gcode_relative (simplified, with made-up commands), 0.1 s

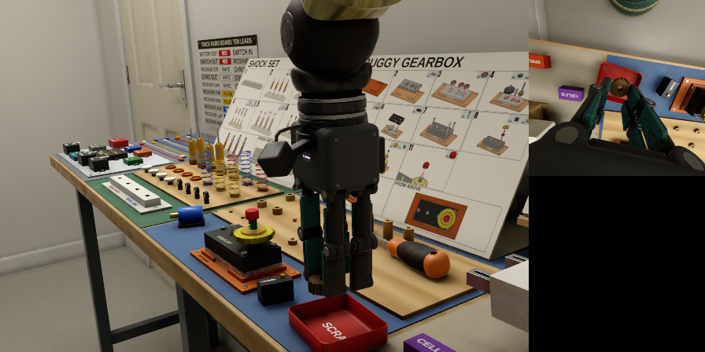R 633 -276 70, 0 0 -100, 46 89 1, 28. Camera 214 -556 291, 73 64 -24, 65 -76 -6

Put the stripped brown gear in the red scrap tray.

G91 G1 X-0.3 Y0.3 Z-7.3 A0.0 B0.0 C0.0 S21.1
